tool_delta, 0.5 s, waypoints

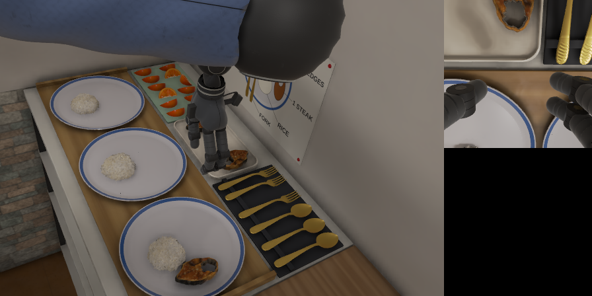R 37 688 755, 0 100 -1, 46 0 -89, 68, tips 0 -46 176, 15 44 178, -15 44 178. Base. Camera 771, 8 66 75, 99 -12 0

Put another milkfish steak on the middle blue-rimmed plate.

R581333511500501501501t500499500i500500500m500500500 B500500500
